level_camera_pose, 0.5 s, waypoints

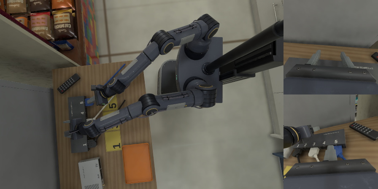R -305 862 21, -80 49 -36, -26 26 93, 0. L -442 874 -137, -85 51 -9, -10 0 99, 68. Camera 954, 0 100 7, 100 0 0
R424716255420549464474526593000 L389718216415551491490500599068

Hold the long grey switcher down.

R424716255420549464474526593001 L390726217
